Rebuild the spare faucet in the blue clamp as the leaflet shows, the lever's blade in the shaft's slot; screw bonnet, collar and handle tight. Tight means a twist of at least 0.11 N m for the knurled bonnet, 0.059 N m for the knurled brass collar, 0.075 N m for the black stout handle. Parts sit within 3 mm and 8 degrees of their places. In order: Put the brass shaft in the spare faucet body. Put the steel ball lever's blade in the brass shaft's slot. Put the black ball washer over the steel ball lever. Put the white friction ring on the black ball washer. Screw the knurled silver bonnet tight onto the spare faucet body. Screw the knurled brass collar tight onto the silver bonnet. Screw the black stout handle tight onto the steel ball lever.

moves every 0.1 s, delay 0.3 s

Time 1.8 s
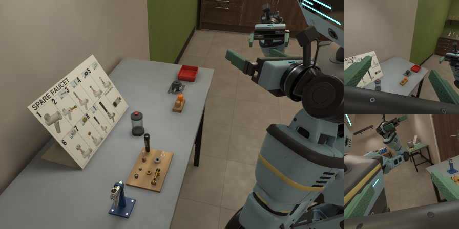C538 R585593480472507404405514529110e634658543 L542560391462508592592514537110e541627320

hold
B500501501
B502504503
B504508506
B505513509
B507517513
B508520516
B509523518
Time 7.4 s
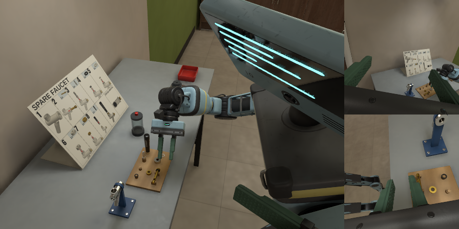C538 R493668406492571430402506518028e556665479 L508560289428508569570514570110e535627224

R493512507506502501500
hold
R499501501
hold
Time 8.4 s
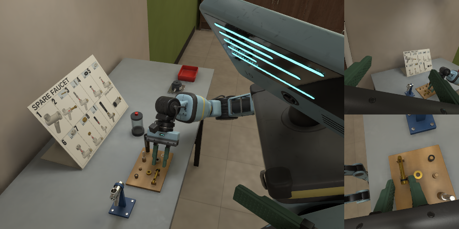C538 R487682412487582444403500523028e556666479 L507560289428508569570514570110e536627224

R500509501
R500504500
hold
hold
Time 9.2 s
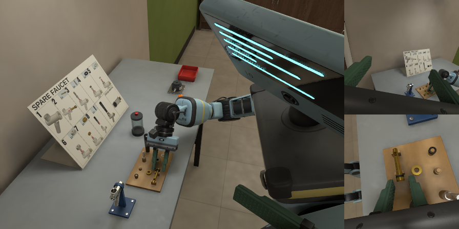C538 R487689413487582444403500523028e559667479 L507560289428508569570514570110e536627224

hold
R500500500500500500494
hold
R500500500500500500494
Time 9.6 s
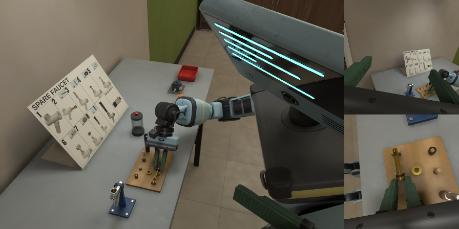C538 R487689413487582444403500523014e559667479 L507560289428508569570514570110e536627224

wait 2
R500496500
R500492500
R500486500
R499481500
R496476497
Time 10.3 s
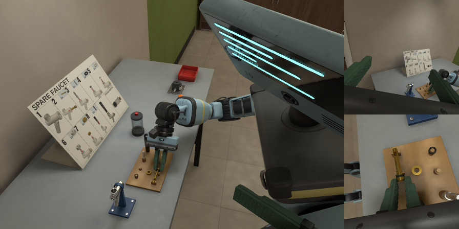C538 R487688413487582444403500523013e558667479 L507560289428508569570514570110e536627224

R491474493
R483471488
R474470482500501500500
R468470478
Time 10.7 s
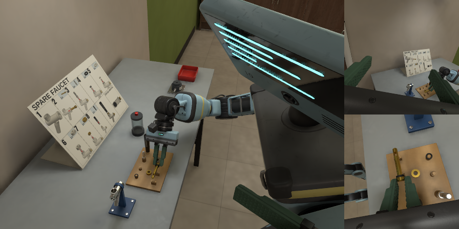C538 R486681412487582444403500523013e555665479 L508560289428508569570514570110e536627224

R466472477
R469477479500501500500
R473483481e473489476
R482490487
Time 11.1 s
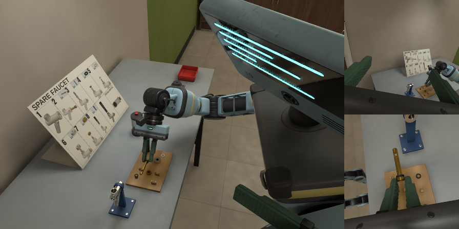C538 R476668405487582445403500524013e540660473 L507560289428508569570514570110e536627224

R489495493
R495499498
hold
hold
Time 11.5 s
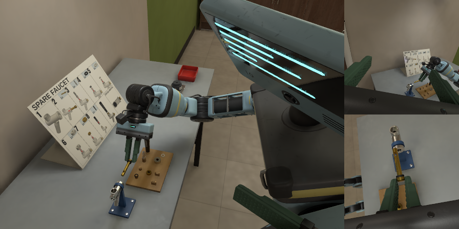C538 R465660397487582445403500524013e528655463 L507560289428508569570514570110e535627225

hold
R500503500
R500505500
R501509500
R501512501
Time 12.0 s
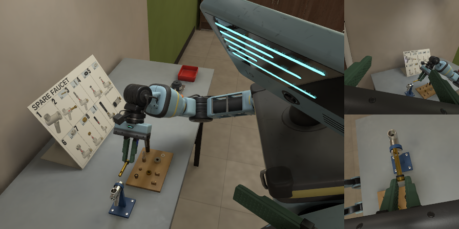C538 R464660397486582445403500524013e527655462 L507560289428508569570514570110e535627225

R501514501499500499500
R500513501
R500510501
R500506500
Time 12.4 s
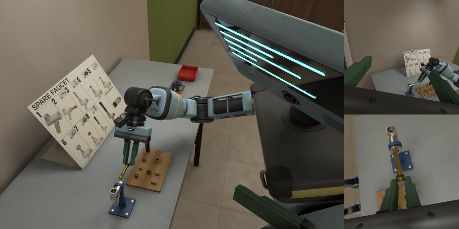C538 R464664397486582445403500524013e529657463 L507560289428508569570514570110e535627225

R500503499
R500501498
R499500496
R498500494
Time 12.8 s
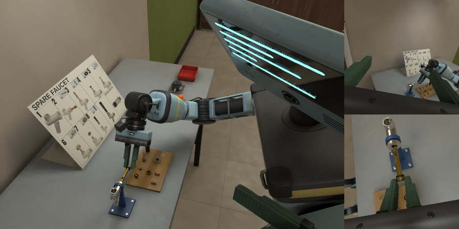C538 R464668397487582444403501524013e530658463 L507560289428508569570514570110e535627225

R498500492
R498500490
R497500488
R497500487
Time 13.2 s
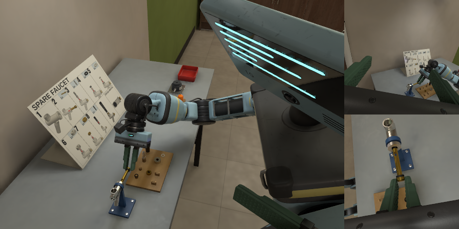C538 R463668395487582444403501525013e530658462 L507560289428508569570514570110e535627225

R497499487
R497500487
R497500486
R497500486
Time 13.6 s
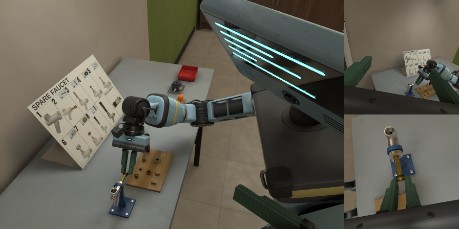C538 R462668390487582444403501525013e527658459 L507560289428508569570514570110e535627225

R497500489
R498500491
R499500493
R499500496
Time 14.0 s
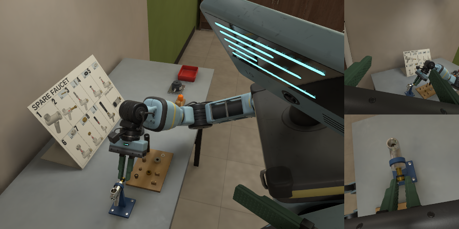C538 R461668385487582444403501525013e525658455 L507560289428508569570514570110e535627225

hold
hold
hold
R500501498500500500514
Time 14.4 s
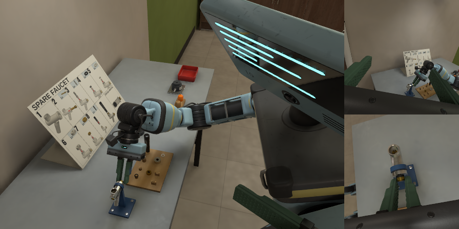C538 R460668382487582444403501525013e524657453 L508560289428508569570514570110e535627225

hold
hold
hold
hold
hold
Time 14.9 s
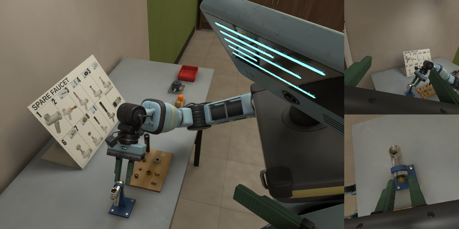C538 R460668382487582445403501524028e524657453 L507560289428508569570514570110e535627225

hold
R500497503500500500493
R501495507500501500500
R503492514502506499500e503500507
R506492521503511497500
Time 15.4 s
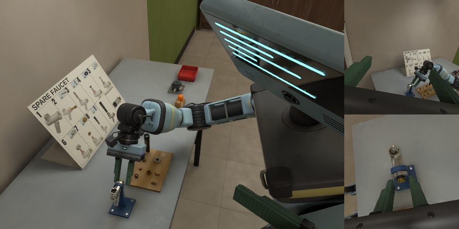C538 R460668382487582444403501524027e524657453 L507560289428508569570514570110e535627225

R508494528505520495500
R509499535507528494500
R510503538507533495500
R510506539506535496500e517507517
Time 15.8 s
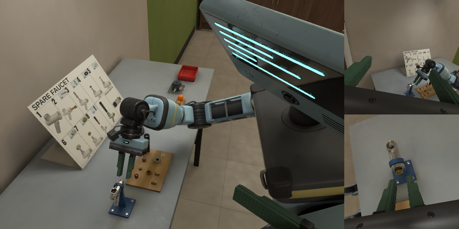C538 R462665387484584447406502533020e525657456 L507560289428508569570514570110e535627224

R511509539505537497500e519506518
R511510538504538499500e519500523
R510510537503538501500e518493527
R509512534501537503500e517494523
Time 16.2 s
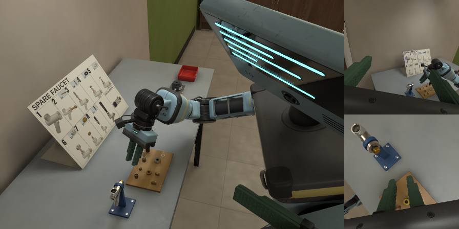C538 R466666403470589467431504572020e531659465 L507560289428508569570514570110e535627224

R507513527500534505500e514494518
R505513520500530505500e510494513
R503510513500522504500e505493509
R502507508500514503500e503497505
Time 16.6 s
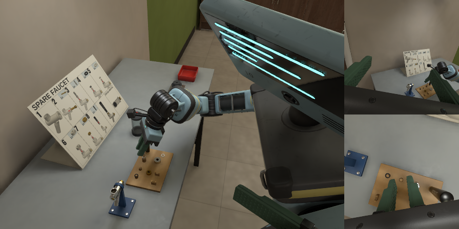C538 R470671419457590491480500598020e539657475 L508560289428508569570514570110e535627224

R501504503500507502500
hold
hold
hold
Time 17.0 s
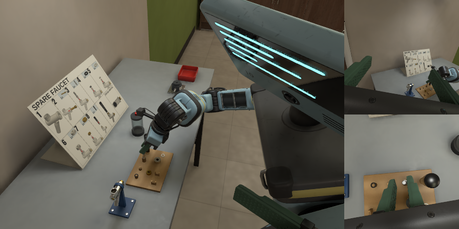C538 R472675425451587507514500599020e542655479 L507560289428508569570514570110e535627224

R500503501
R500507501
R500511501
R500514501
R500512500
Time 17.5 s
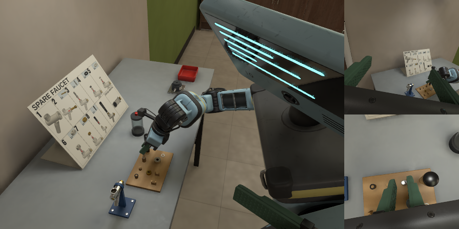C538 R472676426450586508516500599020e543656479 L507560289428508569570514570110e535627224

R500507500
hold
hold
R500500500500500500493
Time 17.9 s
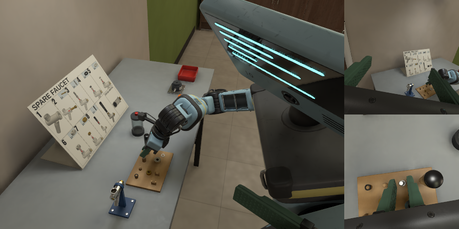C538 R472681426450587508516500599020e545657479 L507560289428508569570514570110e535627224

hold
hold
R500500500500500500495
hold
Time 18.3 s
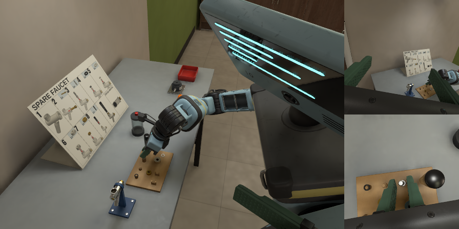C538 R472682426450586508516500599014e545658479 L507560289428508569570514570110e535627224

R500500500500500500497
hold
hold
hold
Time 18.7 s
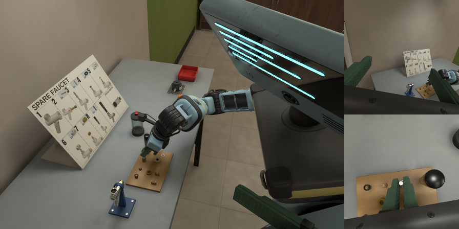C538 R472682426450586508516500599008e545658479 L507560289428508569570514570110e535627224

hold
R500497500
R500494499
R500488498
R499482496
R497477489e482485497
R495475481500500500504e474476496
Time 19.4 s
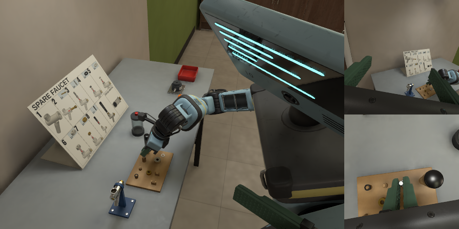C538 R472681426450586508516500599008e544657479 L507560289428508569570514570110e535627224

R492473471e465469490
R490472462500500499504e461465483
R488472459e460461478
R488471458e463458476
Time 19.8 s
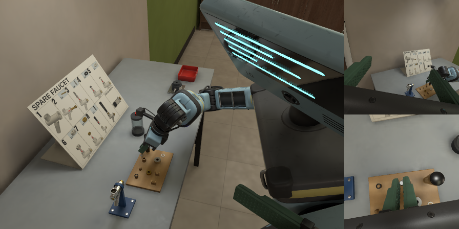C538 R470671421450586508516500599008e537651478 L508560289428508569570514570110e535627224

R489472457499500500500e467456473
R489471457e471460469
R489474457e475465465
R488478457e479470463
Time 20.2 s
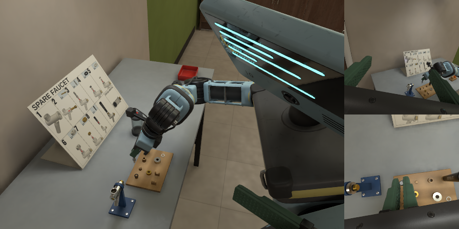C538 R466660404451587509516499599007e520635468 L507560289428508569570514570110e535627224

R488484458e483480462
R490494460e487491462
R491501466
R493503475
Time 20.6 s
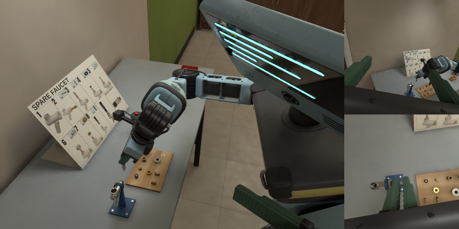C538 R461648386451587508516500599007e509619454 L507560289428508569570514570110e535627224

R496506485
R498504493
R499503497
hold
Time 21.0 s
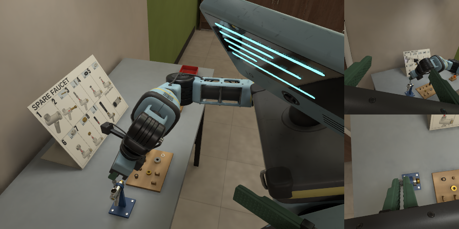C538 R457648371451587508516500599007e505617440 L507560289428508569570514570110e535627224

R500500500
hold
hold
hold
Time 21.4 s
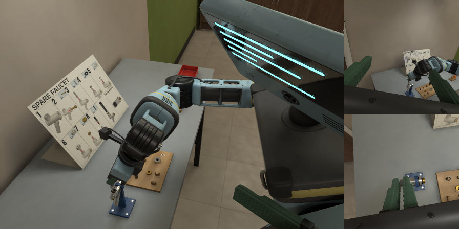C538 R457649369451587508516500599007e505617438 L507560289428508569570514570110e535627224

R500500500500499500500
R500501500500498500500
R500504500500498500500
R500506500
R500508500501499500500
R500509500
R500510500500500500500
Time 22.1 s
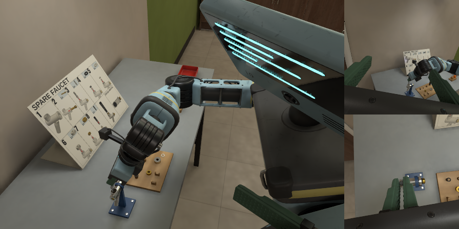C538 R457650369451587507514500599007e505618438 L507560289428508569570514570110e535627224

R500510500
R500509500
R500507500
R500507500
